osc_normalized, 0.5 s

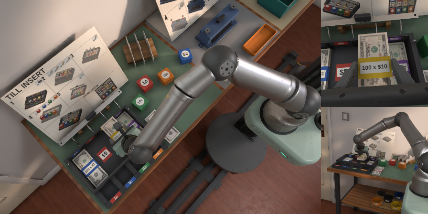R 560 -411 90, 1 -62 -78, -100 -1 0, 66. Base. Camera 605 -144 1038, -24 -23 -94, -70 71 1

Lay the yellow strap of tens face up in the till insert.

[0.003, 0.000, 0.002, 0.000, 0.000, 0.000, -0.16, 0.089, -0.007, 0.000]
